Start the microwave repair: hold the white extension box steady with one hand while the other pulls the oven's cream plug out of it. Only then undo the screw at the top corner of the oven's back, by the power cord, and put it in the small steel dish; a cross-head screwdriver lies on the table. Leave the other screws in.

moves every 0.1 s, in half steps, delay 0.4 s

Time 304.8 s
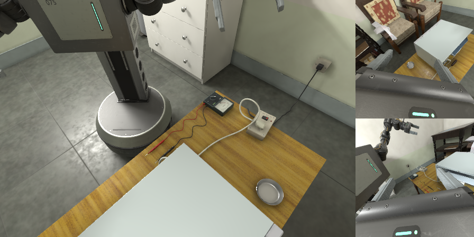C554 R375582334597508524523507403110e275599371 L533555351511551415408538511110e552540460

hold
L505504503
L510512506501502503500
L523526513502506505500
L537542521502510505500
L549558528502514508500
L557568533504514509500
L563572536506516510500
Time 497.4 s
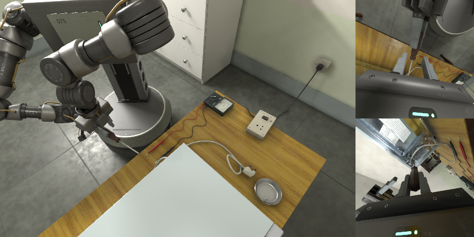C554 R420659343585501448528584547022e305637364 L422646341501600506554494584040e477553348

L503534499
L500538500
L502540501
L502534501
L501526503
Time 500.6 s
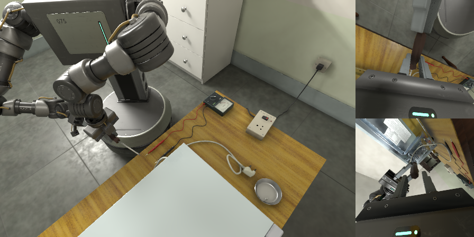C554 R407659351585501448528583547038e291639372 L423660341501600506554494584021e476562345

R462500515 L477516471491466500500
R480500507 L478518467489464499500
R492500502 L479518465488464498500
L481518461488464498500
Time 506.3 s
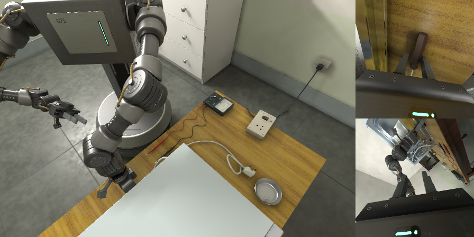C554 R385659361585501448528583547038e270634389 L442698298521595478434530569033e468597341

L471434532
L457428543
L449428549e471428502
L451434550e456418505
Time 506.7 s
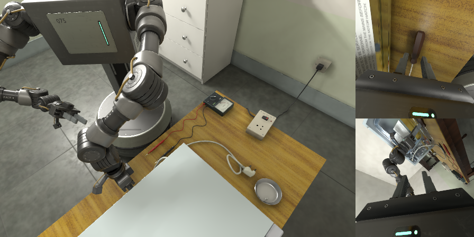C554 R385659361585501448528583547038e270634389 L440691300521595478435530569033e469593341

L455442546e461428508
L469458535
L481474521
L491488508
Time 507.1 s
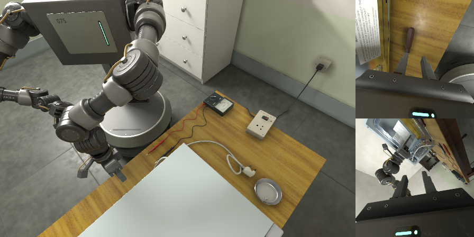C554 R385659361585501448528583547038e270634389 L430674310521595478435530569033e464577341

L496496502
hold
hold
hold
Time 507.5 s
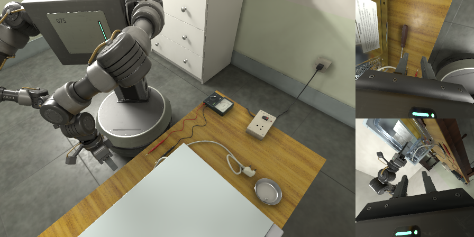C554 R385659361585501448528583547038e270634389 L425668315521595478435530569033e461571342

hold
hold
hold
hold
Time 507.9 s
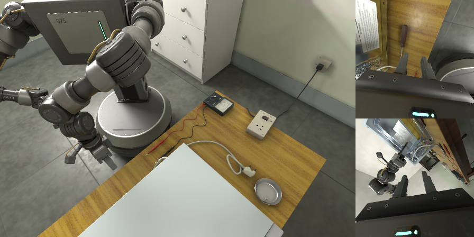C554 R385659361585501448528583547038e270634389 L425668315521595478434530569033e460571342

hold
hold
hold
hold
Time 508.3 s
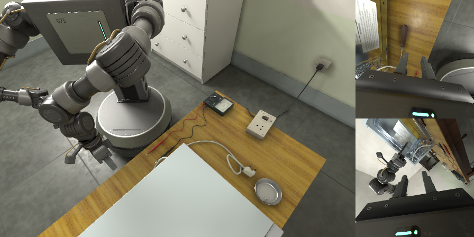C554 R385659361585501448528583547038e270634389 L425668315521595478434530569033e460571342

done
